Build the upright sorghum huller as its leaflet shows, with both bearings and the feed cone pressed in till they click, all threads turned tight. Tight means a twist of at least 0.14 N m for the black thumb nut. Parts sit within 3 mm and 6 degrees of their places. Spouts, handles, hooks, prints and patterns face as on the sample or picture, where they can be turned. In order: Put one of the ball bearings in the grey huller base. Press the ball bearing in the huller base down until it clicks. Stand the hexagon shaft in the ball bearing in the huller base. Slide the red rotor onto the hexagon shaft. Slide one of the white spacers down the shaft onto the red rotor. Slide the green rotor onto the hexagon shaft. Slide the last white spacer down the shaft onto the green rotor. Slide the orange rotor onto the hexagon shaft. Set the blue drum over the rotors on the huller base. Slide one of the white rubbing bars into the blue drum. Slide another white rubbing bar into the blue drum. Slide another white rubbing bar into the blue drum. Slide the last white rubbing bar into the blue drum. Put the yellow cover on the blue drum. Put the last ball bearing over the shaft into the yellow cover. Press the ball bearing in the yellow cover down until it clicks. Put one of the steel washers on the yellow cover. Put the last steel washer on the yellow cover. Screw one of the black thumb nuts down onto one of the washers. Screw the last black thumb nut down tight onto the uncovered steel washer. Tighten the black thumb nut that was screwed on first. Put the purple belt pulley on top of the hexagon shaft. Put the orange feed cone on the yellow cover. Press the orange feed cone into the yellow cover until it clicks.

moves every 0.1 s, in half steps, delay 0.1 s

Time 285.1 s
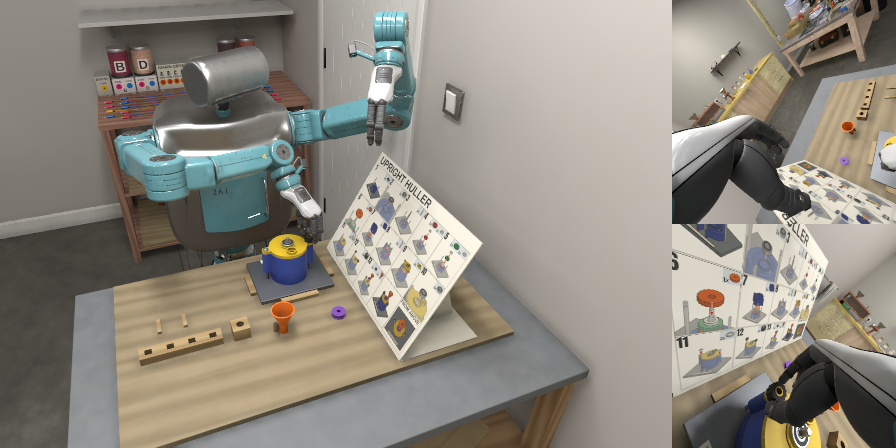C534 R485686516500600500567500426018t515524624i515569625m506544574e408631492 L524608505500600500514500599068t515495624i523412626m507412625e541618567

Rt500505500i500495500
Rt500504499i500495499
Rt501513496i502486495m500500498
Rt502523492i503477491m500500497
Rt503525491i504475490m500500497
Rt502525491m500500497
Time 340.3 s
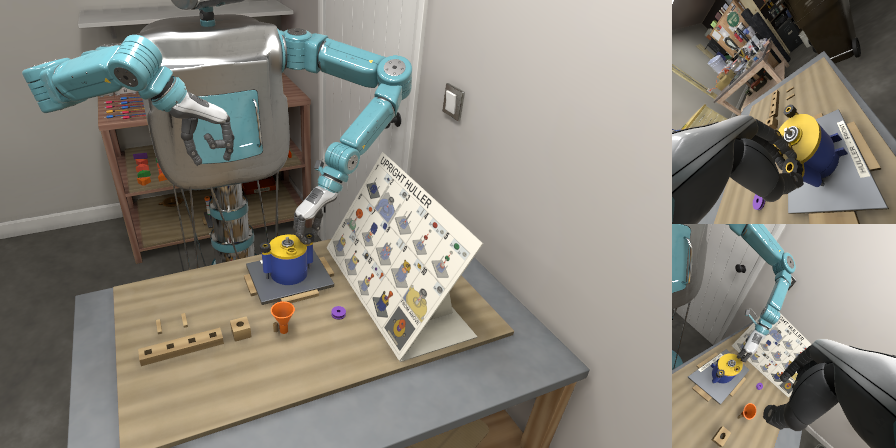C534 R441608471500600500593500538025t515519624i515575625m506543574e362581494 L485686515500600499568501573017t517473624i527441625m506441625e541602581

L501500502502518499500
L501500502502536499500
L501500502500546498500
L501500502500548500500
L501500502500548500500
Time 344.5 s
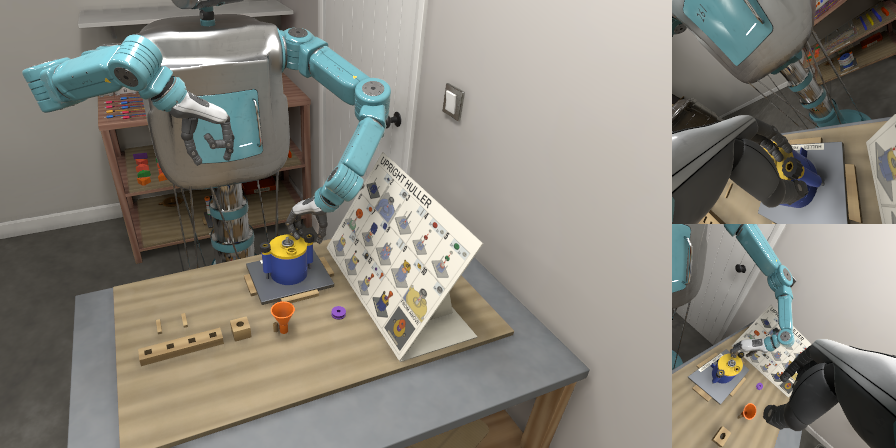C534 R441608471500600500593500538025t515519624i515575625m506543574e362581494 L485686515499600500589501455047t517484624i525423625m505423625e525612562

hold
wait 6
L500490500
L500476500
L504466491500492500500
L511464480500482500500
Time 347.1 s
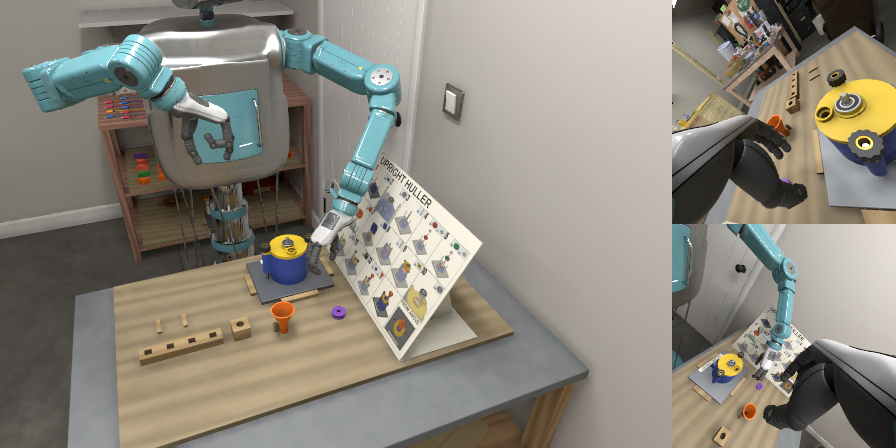C534 R441608471500600500593500538025t515519624i515575625m506543574e362581494 L496690492500600500558500582050t516486624i524421626m506421625e532604567

L508510483500468500500e470456462
L507510487500470500500
L505512487502470500500
L508512485500468500500
L512510482500468500500
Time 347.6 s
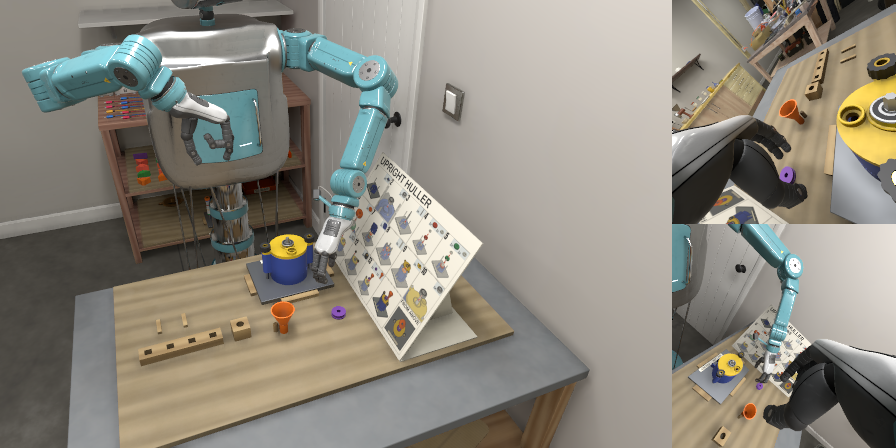C534 R441608471500600500593500538025t515519624i515575625m506543574e362581494 L497694489500600500533500594050t516486624i524421626m506421625e527598561

L513514480500460500500
L512518474500448500500
L515522471498440500500
L513522470498438500500e469542483
L515524471500438500500e459536474
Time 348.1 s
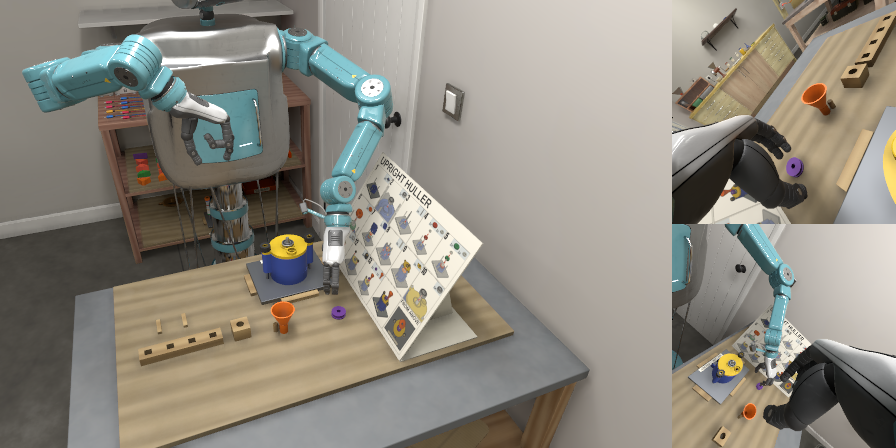C534 R441608471500600500593500538025t515519624i515575625m506543574e362581494 L500698483500600501493499600050t516486624i524421626m506421625e526611563

L514526468500440500500e450534470
L513530470500452500500
L510530474498468500500
L508524483498484500500
L504516493
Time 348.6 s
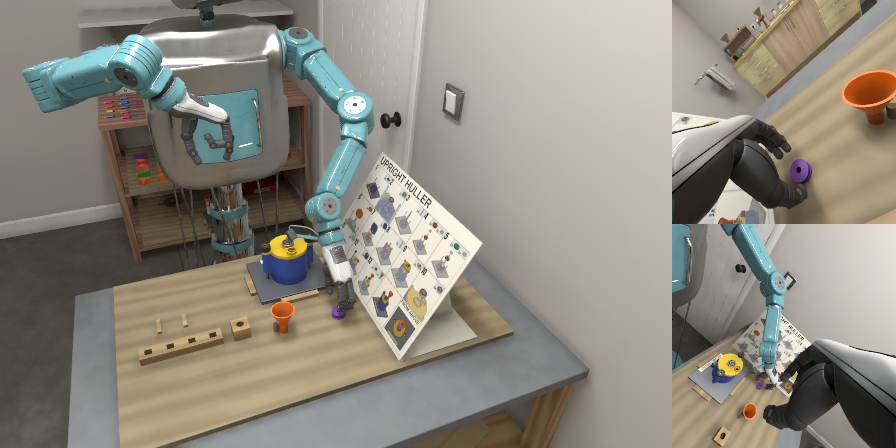C534 R441608471500600500593500538025t515519624i515575625m506543574e362581494 L504705475499600500449499586050t516486624i524421626m506421625e514620556

L500508498
hold
hold
L500500500
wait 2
L502508499t499496500i500504500m500504500
L503518497t500491499
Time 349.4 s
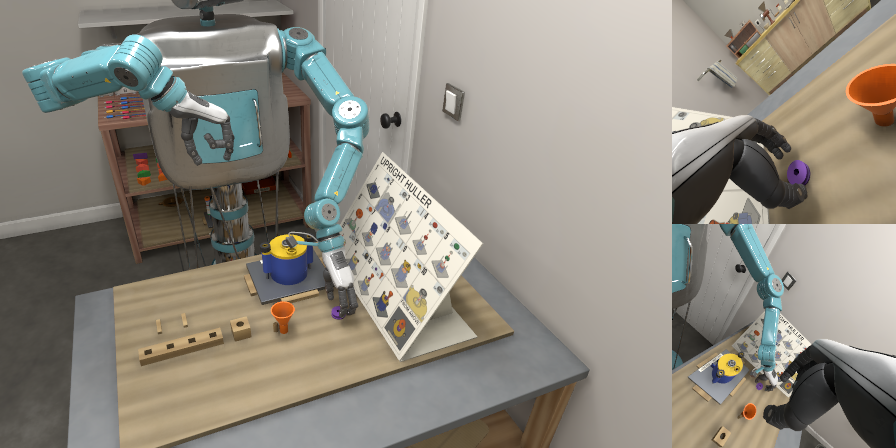C534 R441608471500600500593500538025t515519624i515575625m506543574e362581494 L504707474499600500447500585050t516486624i524421626m506421625e512622556

L503524497t500498500i500502500m500501500
L502524499t500494499i499504499m500503499
L502518500t500502501i500501500m500501500
L500512500
Lm500499501
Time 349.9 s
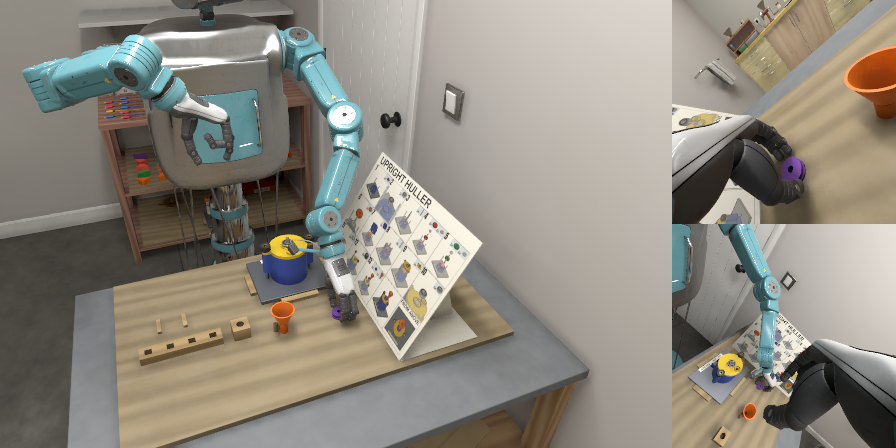C534 R441608471500600500593500538025t515519624i515575625m506543574e362581494 L505712474499600500447500585038t515479624i524426625m506426625e508625555

hold
Li500499500
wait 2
Lt500494500i500505500m500505500
hold
Lt500494500i500506500m500505500
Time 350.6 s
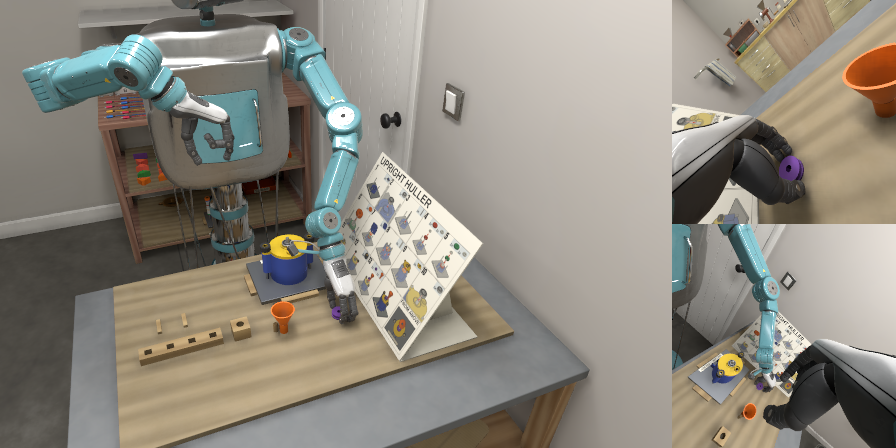C534 R441608471500600500593500538025t515519624i515575625m506543574e362581494 L505713474499600500447500585037t515479625i524427626m506427625e508626555

Lt500495500i500506500m500505500
Lt500495500i500506500m500505500
Lt500499500i500501500m500501500
Lt500492498i499502499m500502499
Lt501486496i499505498m500505498
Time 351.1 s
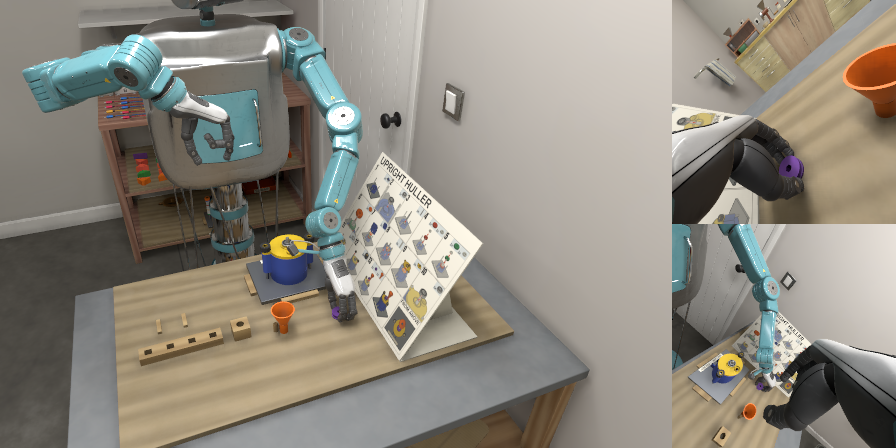C534 R441608471500600500593500538025t515519624i515575625m506543574e362581494 L505713474499600500447500585030t515477625i524432626m506431626e508626555

Lt501482495i499508498m500507497
Lt501484496
Li499509498m500508497
hold
hold
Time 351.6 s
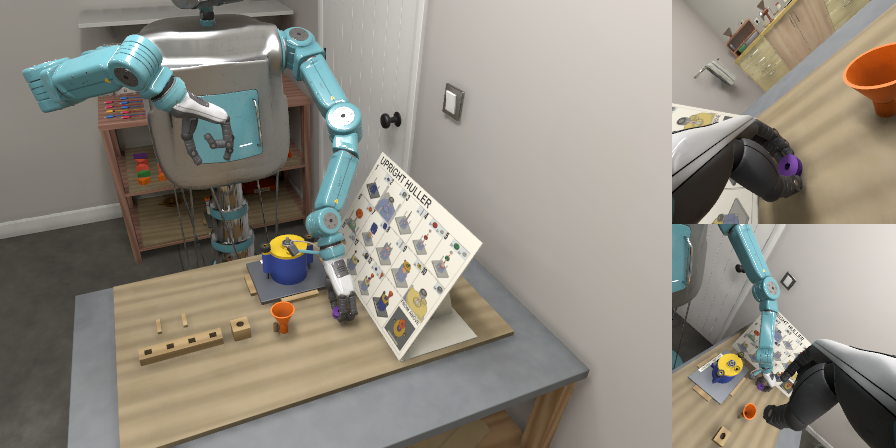C534 R441608471500600500593500538025t515519624i515575625m506543574e362581494 L505713474499600500447500585027t515474624i524433625m506432625e508626555

L500488500
L497472503500502500500
L487446513500510500500
L473428527500520500500e564444517
L459420546500532500500e572436527
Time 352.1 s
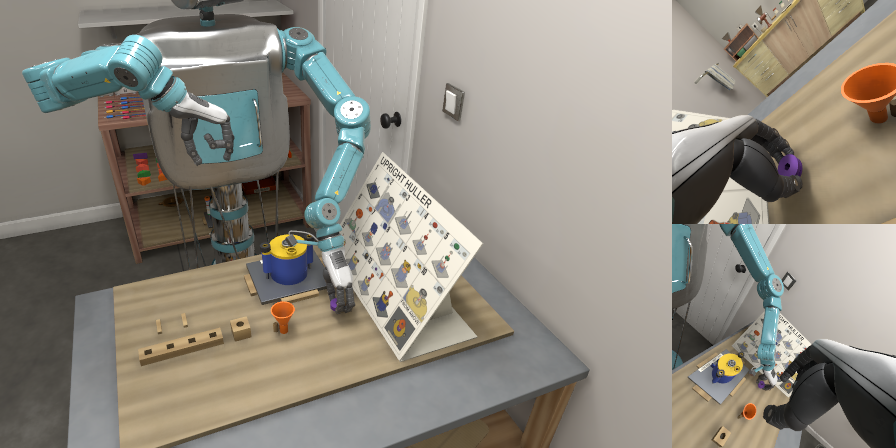C534 R441608471500600500593500538025t515519624i515575625m506543574e362581494 L503705476499600500452500587027t515474624i524433625m506432625e513622557

L445422561502540500500e568440534
L437428569502544500500e557446536
L432432570502546500500e548450534
L432436572502548500500e538452529
L431440574502548500500e531456526
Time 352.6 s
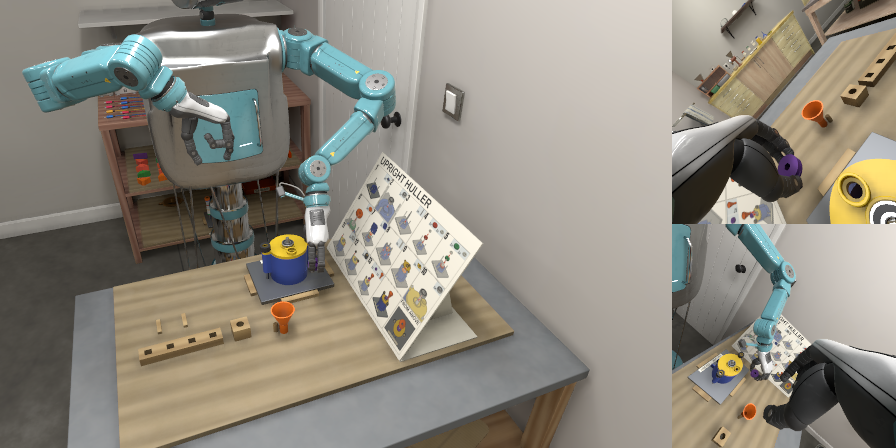C534 R441608471500600500593500538025t515519624i515575625m506543574e362581494 L488686492500600500486500599027t515474624i524433625m506432625e529607565

L432442570502544500500e526458522
L437446565502538500500e517466516
L451458552502526500500e512472511
L467472535502512500500e503482503
L481486520502504500500e502490500
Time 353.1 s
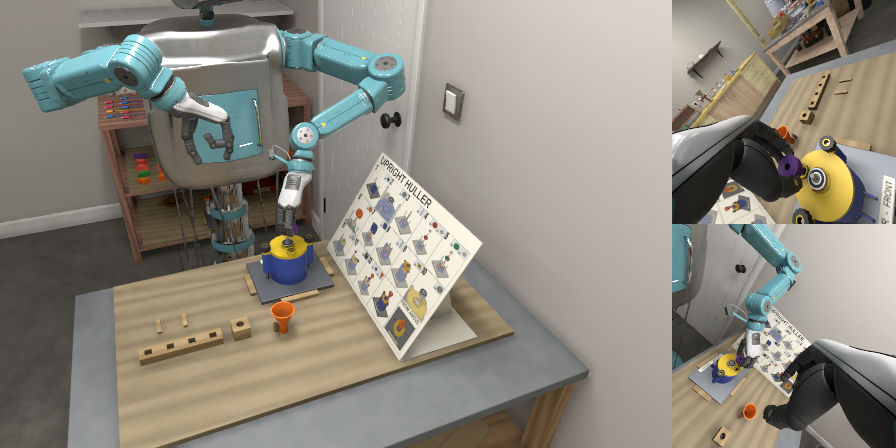C534 R441608471500600500593500538025t515519624i515575625m506543574e362581494 L473673508500600500518500598027t515474624i524433625m506432625e535598570

L490492508
hold
hold
L500500500
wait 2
L500508500
L500518502498498501500
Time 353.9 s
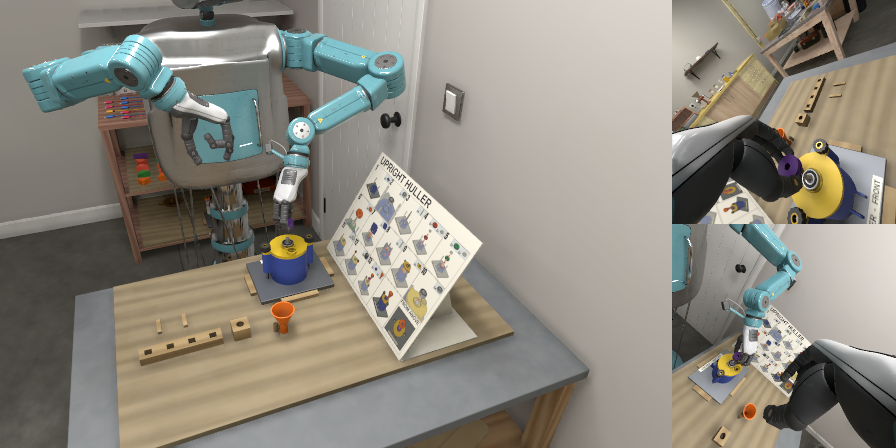C534 R441608471500600500593500538025t515519624i515575625m506543574e362581494 L471671510500600501519499598027t515474624i524433625m506432625e535597570

L501530502497498503500
L501534502497498503500
L501530502497498503500
L500522502
L500514502
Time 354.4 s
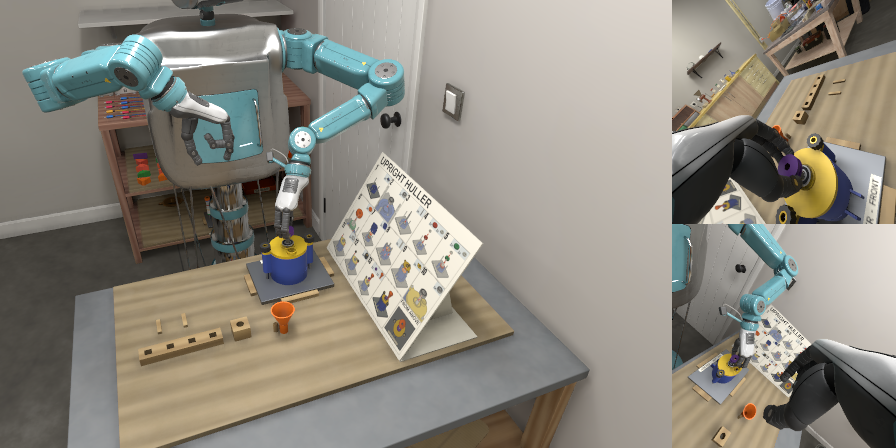C534 R441608471500600500593500538025t515519624i515575625m506543574e362581494 L471678510498600499517502599027t515474624i524433625m506432625e535603571

hold
hold
Lt502485496m500507498
hold
hold
hold
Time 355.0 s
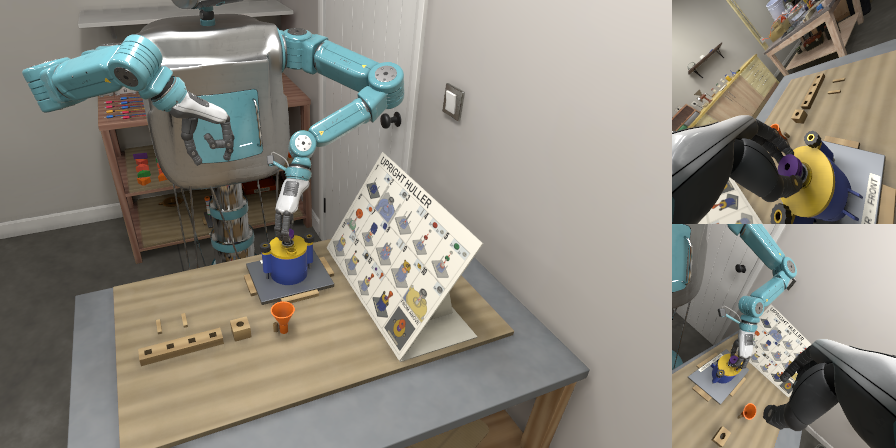C534 R441608471500600500593500538025t515519624i515575625m506543574e362581494 L471680510497600498517502599027t516474624i524433625m506432625e535604571

L500502498
L500504498
L500506500
L500506500
L500506500
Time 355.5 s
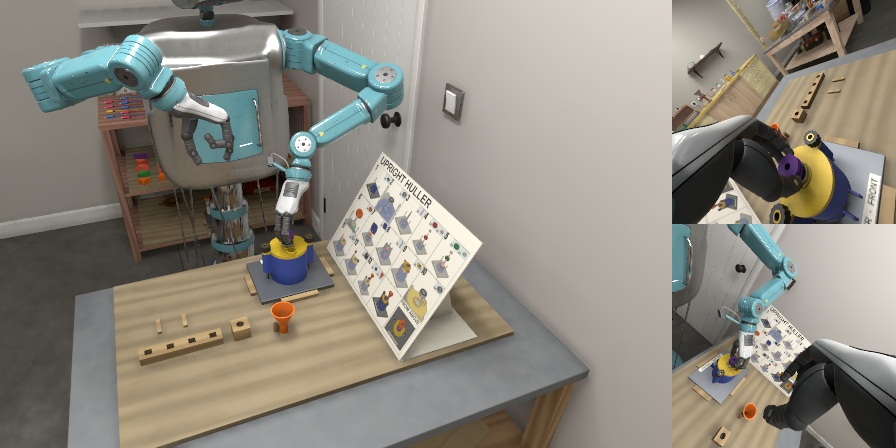C534 R441608471500600500593500538025t515519624i515575625m506543574e362581494 L471681510497600498517502599027t516474624i524433625m506432625e535605571

L500508500
L500508500
L500500500
hold
hold
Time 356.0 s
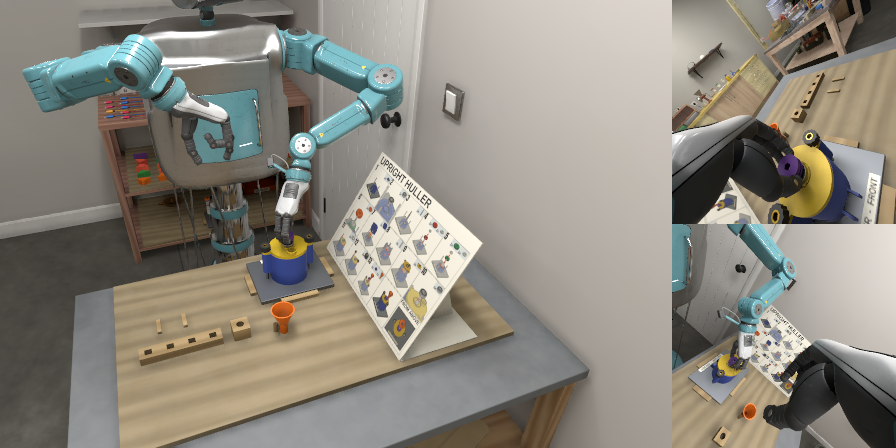C534 R441608471500600500593500538025t515519624i515575625m506543574e362581494 L471681510497600498517502599026t516474624i524433625m506432625e534605571

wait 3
L500504500
L502508500t503475492i497513496m500512496
L501514502500498500500t504464485i497519493m499517493
L501518502i497520493
L501520502t504464485
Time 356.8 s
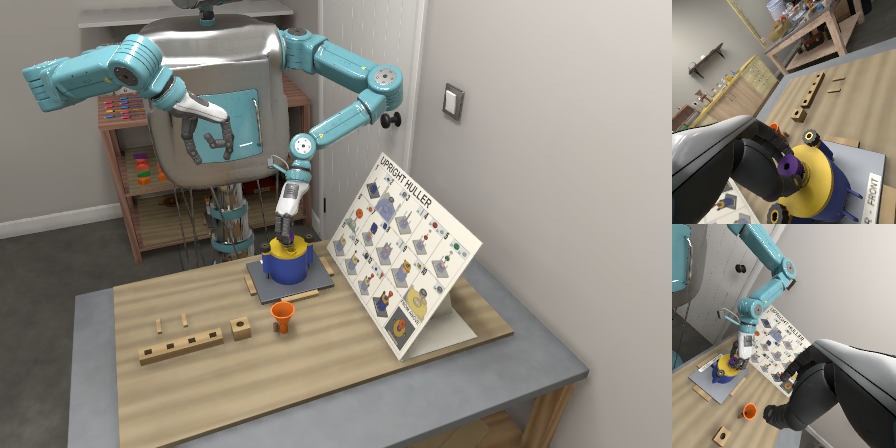C534 R441608471500600500593500538025t515519624i515575625m506543574e362581494 L471682510497600498516503599025t516473624i524434625m505433624e534606571

L502520500
L501522502
L503522503
L503520503500498500500
L503518505
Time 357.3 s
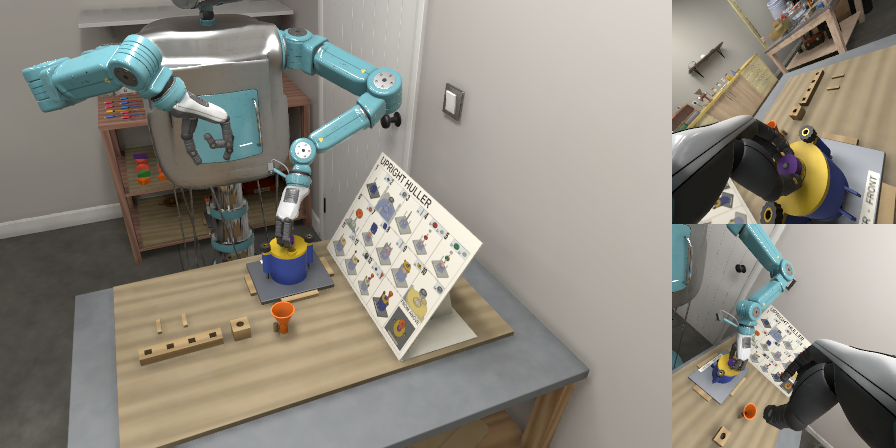C534 R441608471500600500593500538025t515519624i515575625m506543574e362581494 L471685510497600498516503599023t516472624i524435625m505434624e534608572

L503518505
L503518503502500499500
L503512503i497517494m501516494
L501506502
L502504500
hold
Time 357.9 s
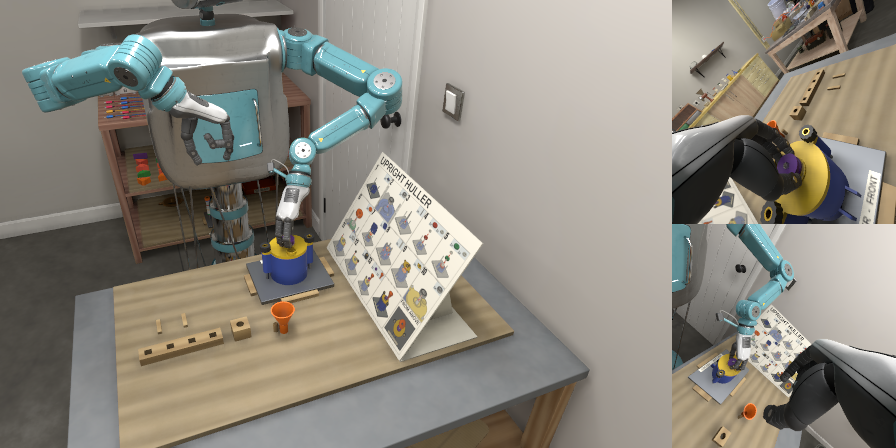C534 R441608471500600500593500538025t515519624i515575625m506543574e362581494 L472685510498600497516503599023t517471624i525434625m506433624e534608572

hold
hold
hold
hold
hold
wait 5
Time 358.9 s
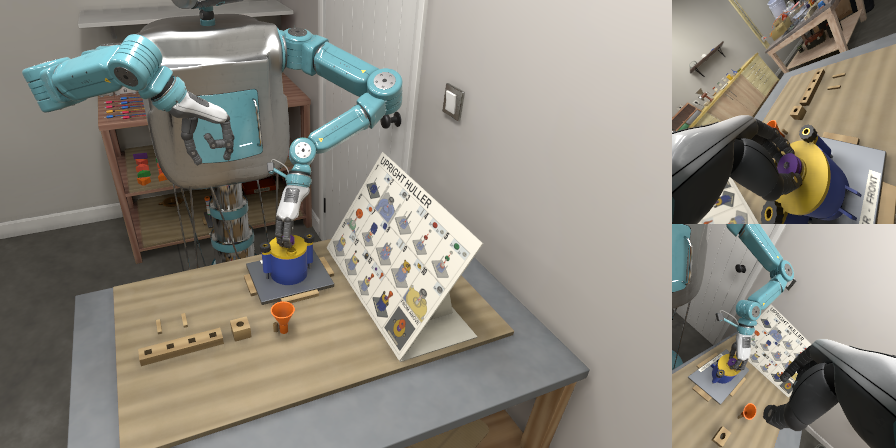C534 R441608471500600500593500538025t515519624i515575625m506543574e362581494 L472685510498600497516503599023t517472624i526434625m506433625e534608572

hold
hold
hold
hold
hold
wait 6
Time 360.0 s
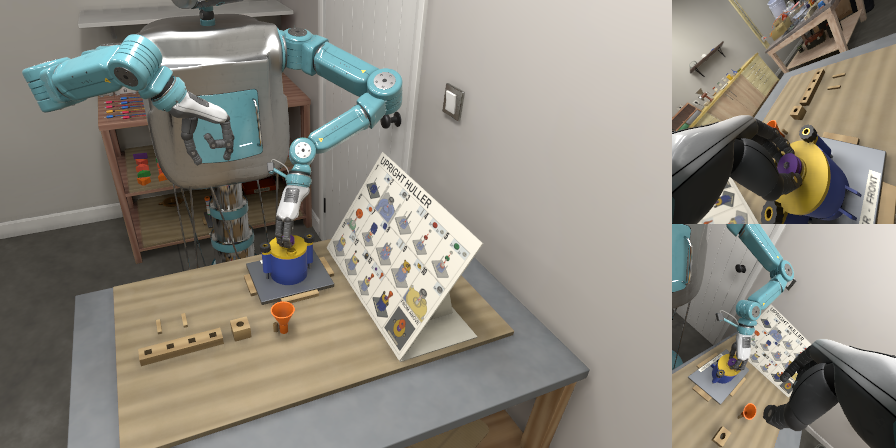C534 R441608471500600500593500538025t515519624i515575625m506543574e362581494 L472685510498600497516503599023t517472624i526434625m506433625e534608572

L500500500
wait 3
Lt503467486i496517494
Lt501483495i498509498m500508497
Lt500501500i500500501m500501500
Li500499500m500499500
Lt500501500i500499500m500499500
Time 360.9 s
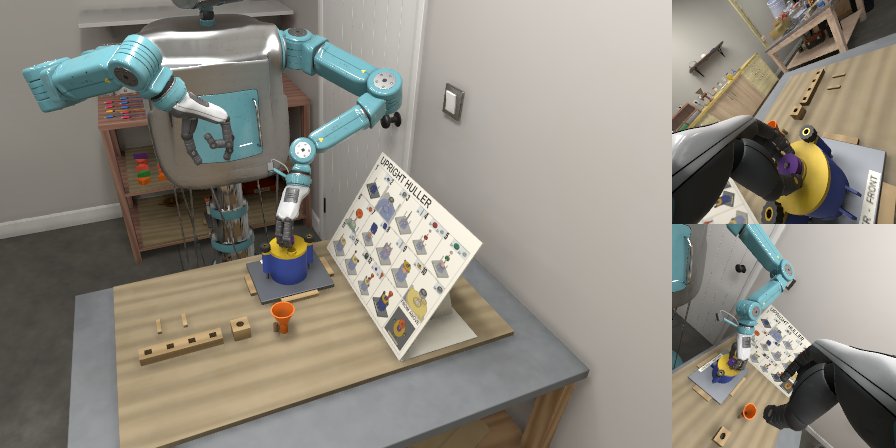C534 R441608471500600500593500538025t515519624i515575625m506543574e362581494 L472684510498600498516503599027t517474624i526433626m506432625e534608572

Lt500501500i500498500m500498500
Lt500502500i500497500m500497500
Lt499510500i499491499m500490500
Lt499510500i498491499m501488500
Lt499507500i498495500m501489500
Lt499502500m501493500
hold
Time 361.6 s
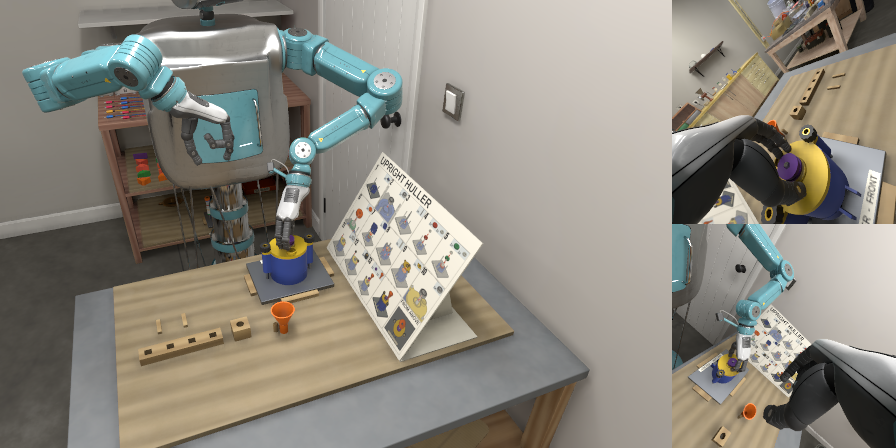C534 R441608471500600500593500538025t515519624i515575625m506543574e362581494 L472685510498600498516503599048t516484624i524422625m506419625e534608572

Lm500502500
Lm500504500
Lm500504500
Lm500503500
hold
L500498500
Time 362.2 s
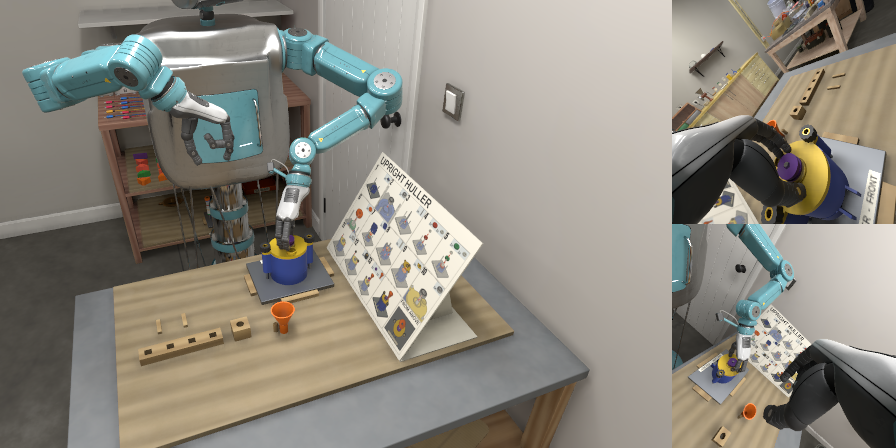C534 R441608471500600500593500538025t515519624i515575625m506543574e362581494 L472685510498600498516503599047t515484624i524423626m507421625e534608572

L500492500
L500478500
L500464502m500502500
L500462500
L500472500
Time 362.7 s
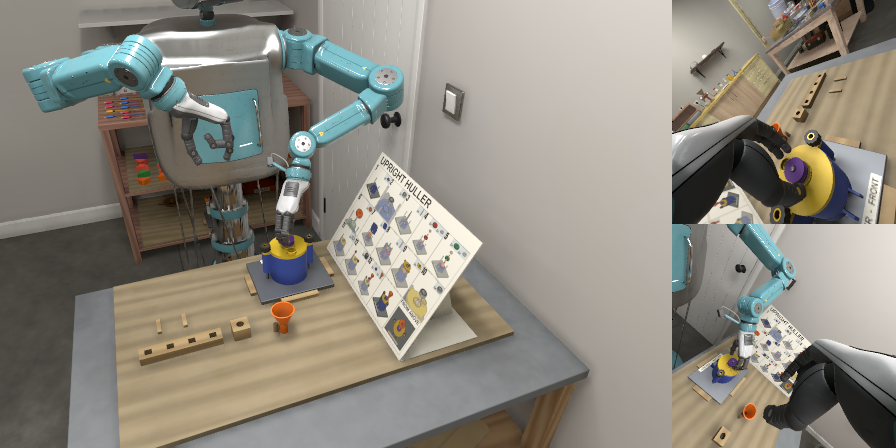C534 R441608471500600500593500538025t515519624i515575625m506543574e362581494 L472679511498600498516503599047t515484624i524423626m507422625e535606572

L500484500
hold
hold
L500500498i500499500m500499500
L500492492t500506500i500493500m500493500
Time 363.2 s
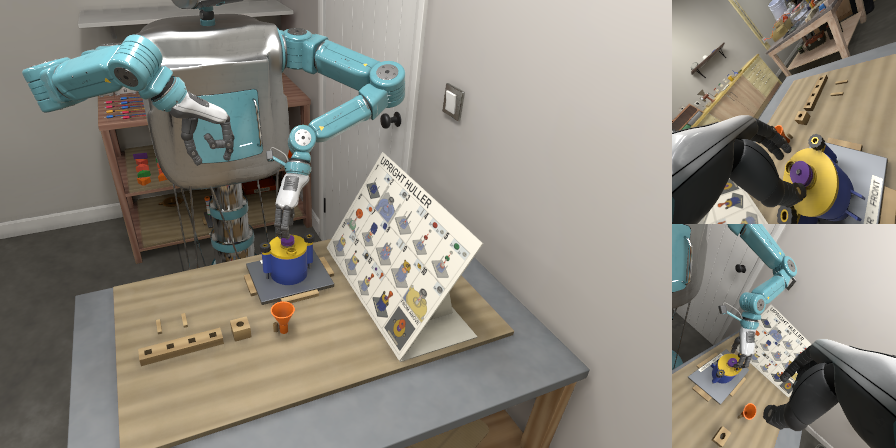C534 R441608471500600500593500538025t515519624i515575625m506543574e362581494 L472676511498600498516503599046t515484624i524423626m507423625e536604572

L501484480500498500500t500512500i500488500m500488500
L501492451500494500500t500512500i500488500m500488500e482486471
L502508420500492498500i500493500
L501526398502488499500
L502538387502486499500
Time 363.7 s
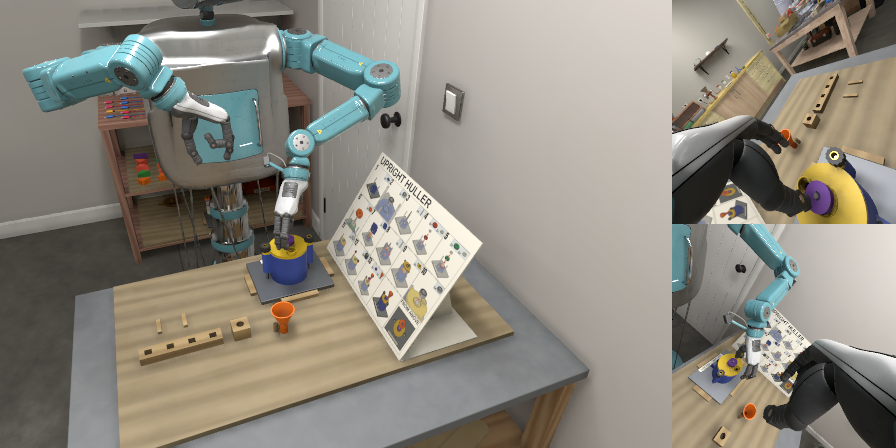C534 R441608471500600500593500538025t515519624i515575625m506543574e362581494 L472676498499600498511502599071t515496624i524410626m507410625e532602567

L502544385500486498500e427526436
L502544385500486498500e416526437
L501544389500486498500e408532444
L501542400500488498500e402538453
L501538426499492498500e417536468
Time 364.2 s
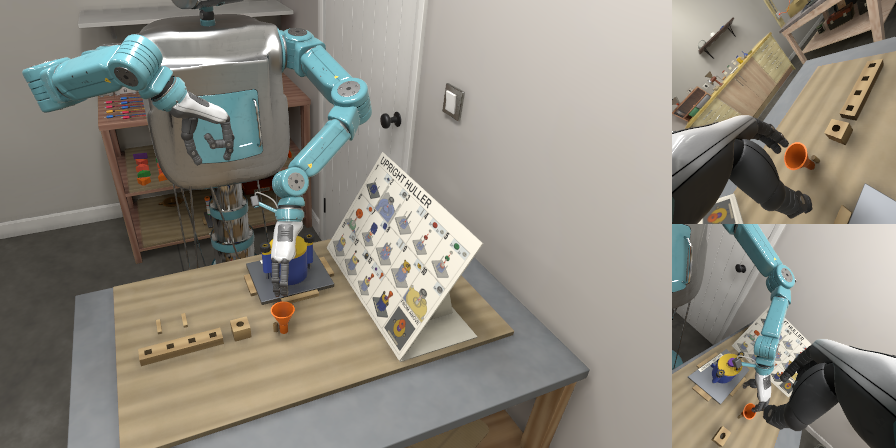C534 R441608471500600500593500538025t515519624i515575625m506543574e362581494 L472687469500600501499499600072t515497624i524410626m507409625e512608551

L503530453498496500500
L503522478
L502512490
L501506496
hold
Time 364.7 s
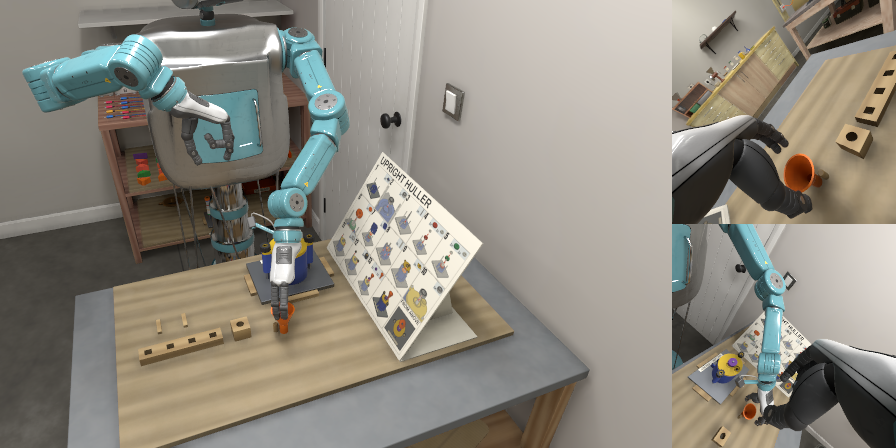C534 R441608471500600500593500538025t515519624i515575625m506543574e362581494 L472692460500600500496500600072t515497624i524410626m507409625e498615546

hold
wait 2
L500508500t500495500i500504500m500505500
L499518498
L499524498t500495500i500504500m500505500
L499522498t500496500i500501500m500502500
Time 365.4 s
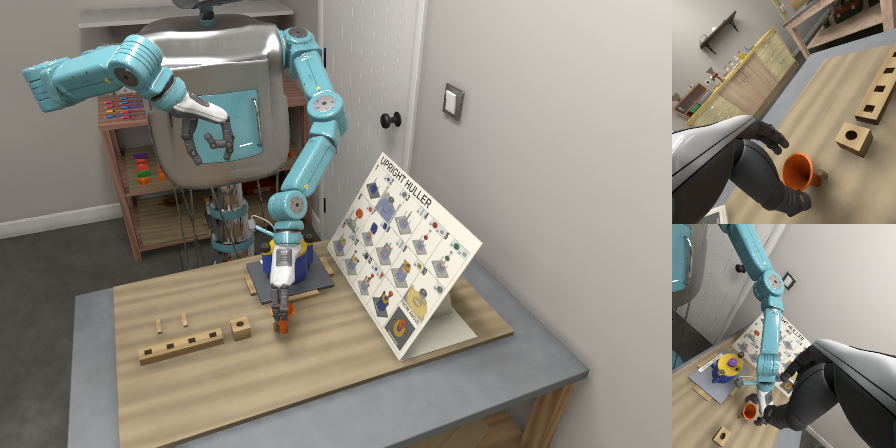C534 R441608471500600500593500538025t515519624i515575625m506543574e362581494 L472695460500600500496500600066t515494624i524413626m507413625e496616546

L500518500t501488500i499505500m500505500
L500510500t500498500i500501500m500501500
L500506500t500502500m500499500
Lm500498500
hold
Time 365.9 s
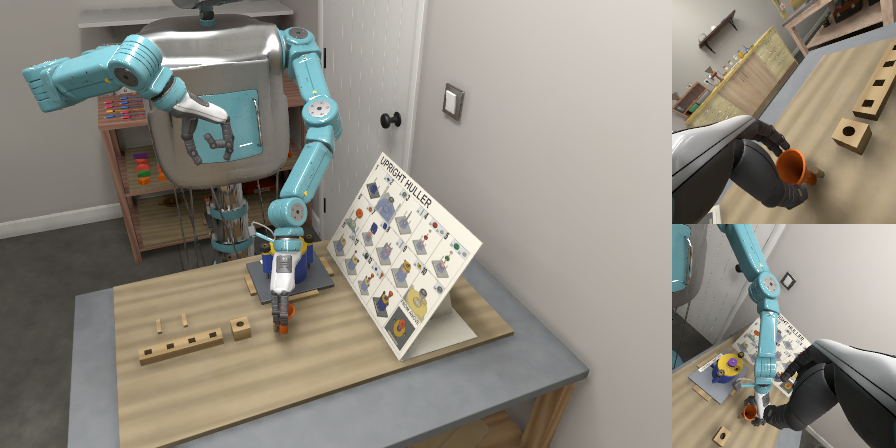C534 R441608471500600500593500538025t515519624i515575625m506543574e362581494 L472698460500600500496500600057t515488624i524416626m507416625e493619546

hold
Lt500497500i500502500m500503500
Lt500495500i500504500m500505500
Lt500495500i500504500
Lt500496500i500505500m500505500
Lt500496500i500505500m500505500
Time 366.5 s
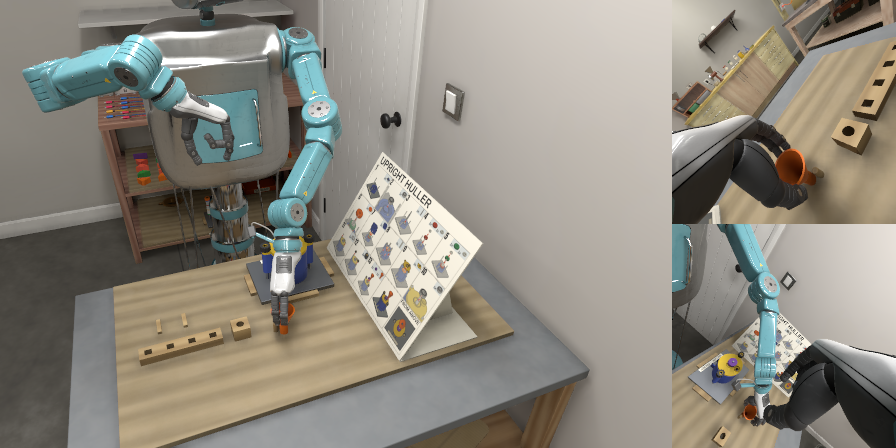C534 R441608471500600500593500538025t515519624i515575625m506543574e362581494 L472698460500600500496500600052t515486624i524419626m507420625e493619546

Lt500501500i500505500m499500500
Li500506500m500499500
Lt500499500i500501500m500501500
Lt500494499i500501499m500503499
Lt501489499i499502499m500505499
hold
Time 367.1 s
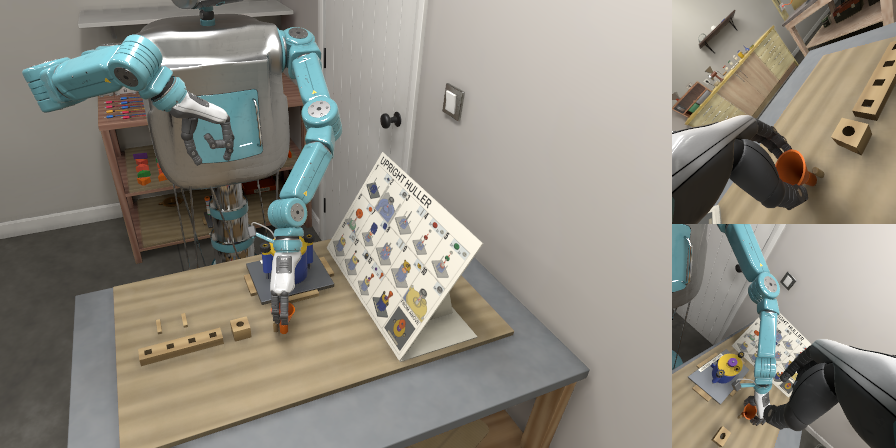C534 R441608471500600500593500538025t515519624i515575625m506543574e362581494 L472698460500600500496500600049t515486624i524424626m506422625e493619546

Li499505500m500505500
Lt500492499
Lm500505499
hold
hold
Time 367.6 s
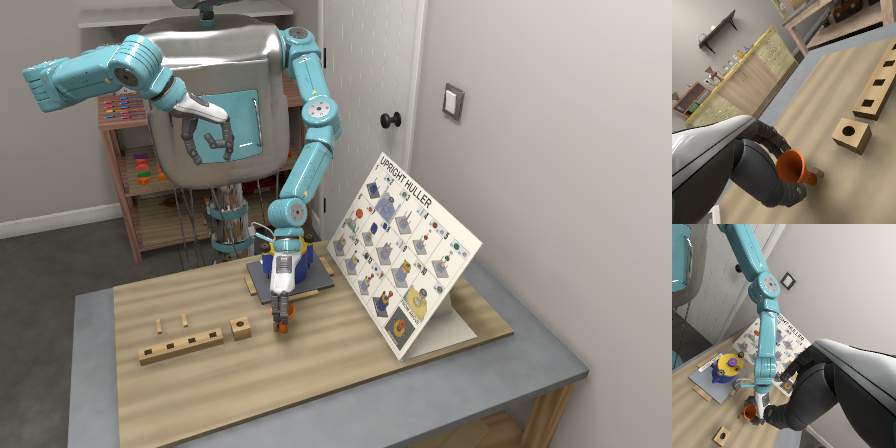C534 R441608471500600500593500538025t515519624i515575625m506543574e362581494 L472698460500600500496500600045t515484624i523424626m506423625e493619546

L500488500
L501474502
L503454513500502500500
L502438527500504500500e564448507
L503426548500506500500e580436517
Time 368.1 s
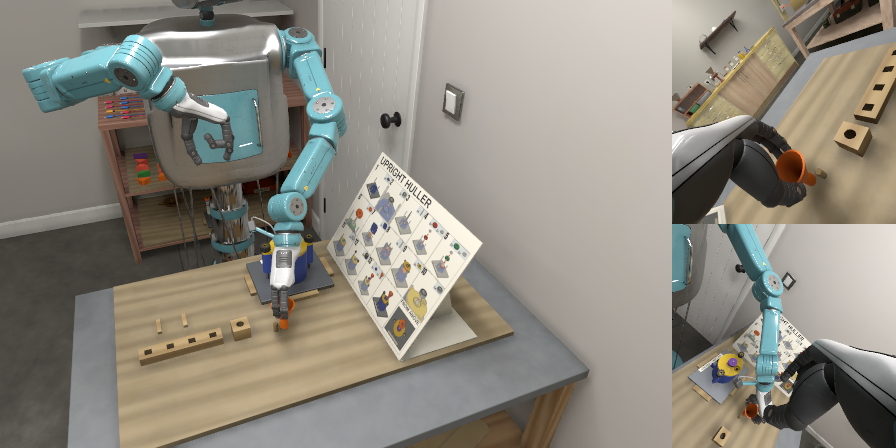C534 R441608471500600500593500538025t515519624i515575625m506543574e362581494 L472693461500600500497500600045t515484624i523425626m506424625e498616546

L503424566500510500500
L504428581502512500500
L504434587502512500500
L504438589502510500500
L503442591502510500500e560454549
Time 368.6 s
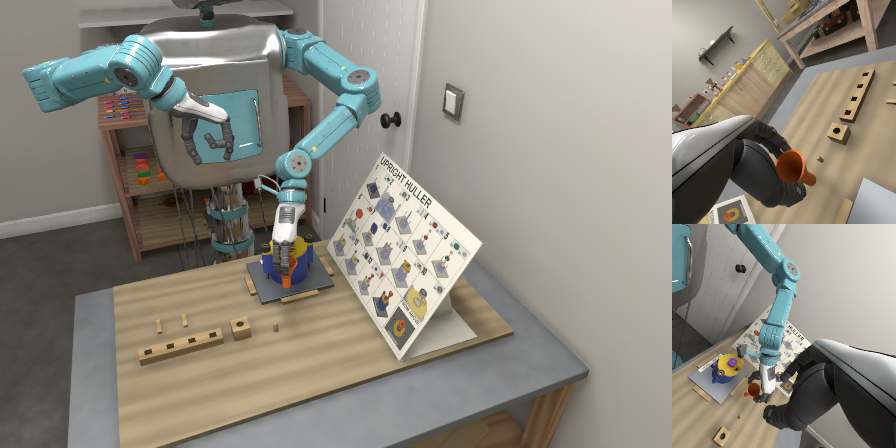C534 R441608471500600500593500538025t515519624i515575625m506543574e362581494 L473675478500600499505501600045t515484624i523425626m506424625e519601554

L504448589502510500500e552460549
L503458585502510500500e544468547
L503480568
L503504548502504500500
L501520523
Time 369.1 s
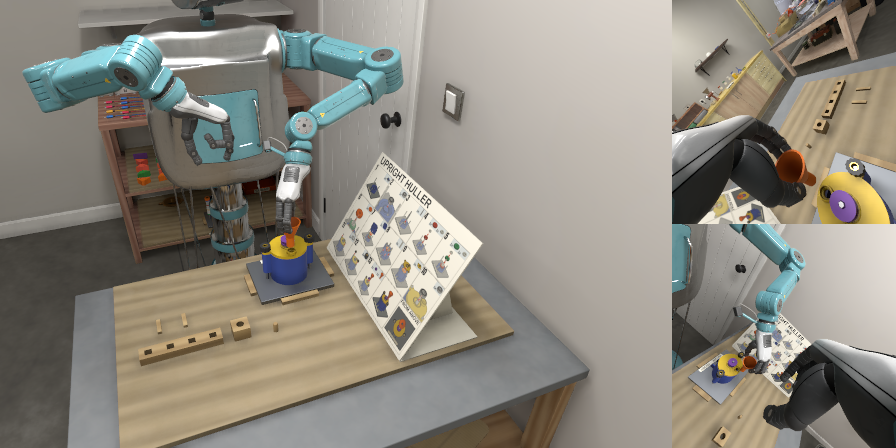C534 R441608471500600500593500538025t515519624i515575625m506543574e362581494 L474663499500600499513501599045t515484624i523425626m506424625e533593567

L500528508
L500522502
L500512500
hold
L500504500
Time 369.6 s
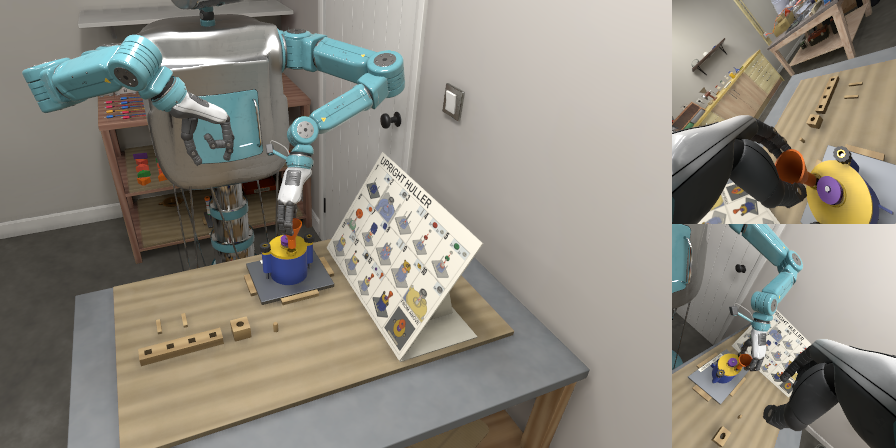C534 R441608471500600500593500538025t515519624i515575625m506543574e362581494 L474668502500600500514500599046t515485624i523424626m506423625e534596568

L500502500
hold
hold
L498500500
L498504500
L498506500498500501500
